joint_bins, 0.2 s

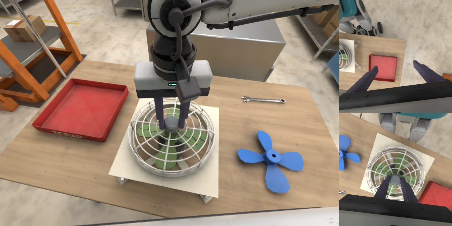R joints 112 19 -100 110 -71 80 -91, 359 -25 162, 0 0 -100, 2 100 0, 39. L joints -16 130 26 81 128 -99 10, 417 437 352, 0 0 -100, 0 100 0, 128. Torso joints 330. Base. Head -4 53. Camera 144 -5 491, 60 -4 -80, -7 -100 0

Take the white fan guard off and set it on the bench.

137 128 131 125 139 133 124 45 128 128 128 128 128 128 128 255 127 128 128 128 128 128
